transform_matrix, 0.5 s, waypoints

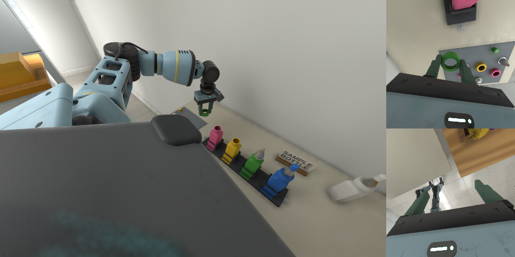R 352 -363 251, 0 -1 -100, 0 -100 1, 110. L 462 485 132, -1 1 -100, -98 18 1, 43. Base. Head 58 47. Camera 132 68 561, 36 59 -73, 85 -52 0
right matrix: 1.000 0.000 0.002 0.352 0.000 -1.000 -0.006 -0.363 0.002 0.006 -1.000 0.251; gripper: 0.110
left matrix: -0.181 -0.983 -0.007 0.462 -0.983 0.181 0.014 0.485 -0.012 0.010 -1.000 0.132; gripper: 0.043
base: 0.000 0.000 0.000
head: 1.020 0.812

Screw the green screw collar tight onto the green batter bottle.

right matrix: 1.000 0.000 0.003 0.352 0.000 -1.000 -0.006 -0.363 0.003 0.006 -1.000 0.251
left matrix: -0.102 -0.995 -0.009 0.473 -0.995 0.102 0.005 0.301 -0.004 0.010 -1.000 0.207; gripper: 0.033
